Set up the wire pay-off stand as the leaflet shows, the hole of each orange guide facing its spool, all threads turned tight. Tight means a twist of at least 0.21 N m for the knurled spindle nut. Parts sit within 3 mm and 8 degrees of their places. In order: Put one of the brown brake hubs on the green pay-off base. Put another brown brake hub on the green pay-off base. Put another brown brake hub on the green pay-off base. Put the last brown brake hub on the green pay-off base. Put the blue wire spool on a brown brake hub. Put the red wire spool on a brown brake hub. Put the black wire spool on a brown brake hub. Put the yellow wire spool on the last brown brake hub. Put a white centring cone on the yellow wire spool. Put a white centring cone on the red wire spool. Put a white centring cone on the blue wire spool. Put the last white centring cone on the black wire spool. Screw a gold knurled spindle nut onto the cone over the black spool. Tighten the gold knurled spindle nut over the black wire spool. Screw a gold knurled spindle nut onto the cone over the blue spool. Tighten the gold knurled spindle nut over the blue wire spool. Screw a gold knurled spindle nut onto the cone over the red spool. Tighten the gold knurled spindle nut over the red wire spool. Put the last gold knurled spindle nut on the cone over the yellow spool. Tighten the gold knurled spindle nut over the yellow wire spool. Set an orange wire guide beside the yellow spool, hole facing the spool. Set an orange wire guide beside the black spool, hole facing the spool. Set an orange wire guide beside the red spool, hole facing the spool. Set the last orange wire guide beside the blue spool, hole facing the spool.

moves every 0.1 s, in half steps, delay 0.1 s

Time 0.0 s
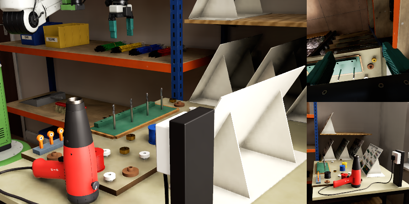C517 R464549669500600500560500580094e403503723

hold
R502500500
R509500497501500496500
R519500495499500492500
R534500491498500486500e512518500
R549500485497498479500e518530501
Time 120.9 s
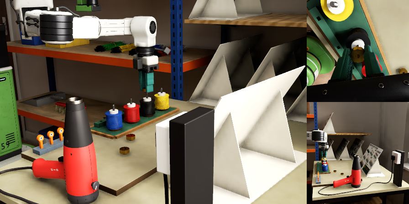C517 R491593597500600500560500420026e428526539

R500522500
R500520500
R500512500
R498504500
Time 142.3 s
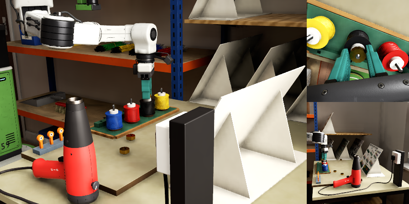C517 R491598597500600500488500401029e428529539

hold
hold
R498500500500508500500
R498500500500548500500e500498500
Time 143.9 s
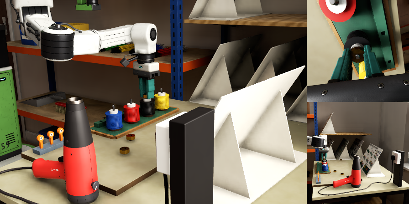C517 R491598597500600500441500581026e427538539

R498500500500620500500
R498500500502620500500e496518501
R498500500500618500500
R498500500500618500500
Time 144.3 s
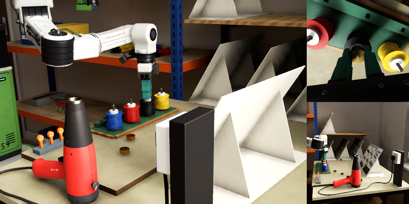C517 R491598597500600500523500597026e427542540

R498500500500620500500e494524501
R500500500500622500500
R500500498500614500500
R500500498502574500500
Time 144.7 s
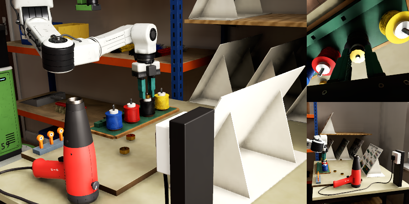C517 R491598597500600500589500546028e426547541

hold
R498500500
R498500500498500500500
hold
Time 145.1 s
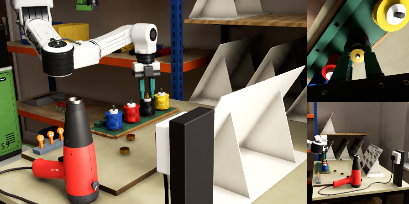C517 R491598597500600500597500526026e426550541

hold
R498500500500498500518
hold
hold
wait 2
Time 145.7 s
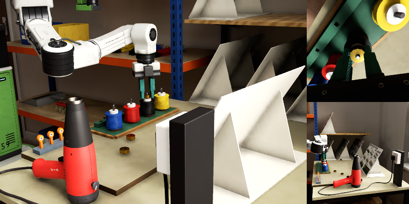C517 R491598597500600500597500525030e426550541

hold
R500498502500500500500
hold
R500490498e501486496
R499472494
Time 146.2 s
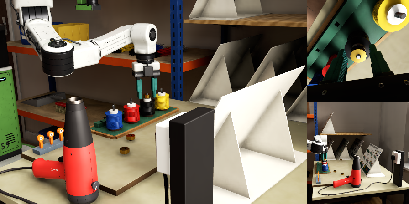C517 R491598597500600500597500526044e426550541

R496454475500494500500e489446482
R490444448500484500500e468424471
R485448423500474500500e448438468
R482462406500462500500e437464472
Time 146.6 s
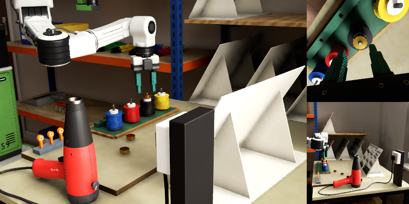C517 R490590592500600500595500531044e423539537

R481474398500454500500
R482482392500450500500
R482490394500450500500
R480496392500452500500
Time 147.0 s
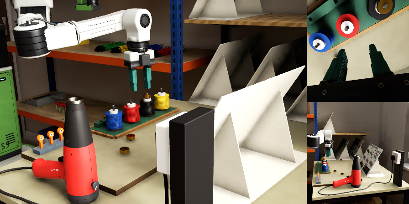C517 R486584571500600500581499559044e409534532

R480500392498452500500e447492490
R480502392498450500500e455492493
R480506394498450502500e462496494
R480514394500450500500e464502497
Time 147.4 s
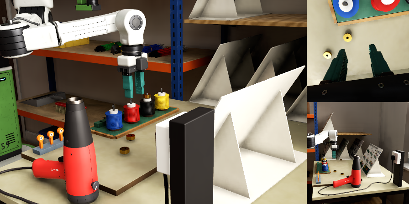C517 R481584548500600500555499583044e397533530

R481524398500450500500e474506498
R483534400498450500500e476512500
R485554413498450500500e484522502
R488568431498452500500
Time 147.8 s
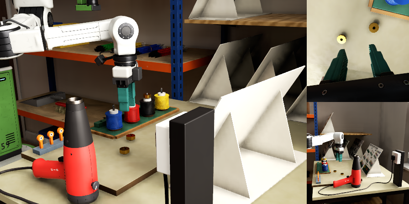C517 R477589526500600501522499597044e391535530

R492570456498456500500
R497558479498466500500
R499536494498478500500
hold
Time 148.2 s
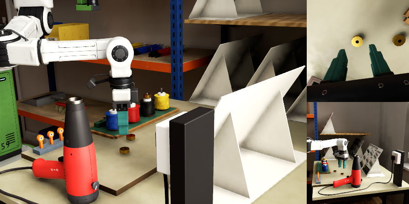C517 R475602516500600500492500600044e390541530

R500504500
hold
R500500500500500500500
R500500502
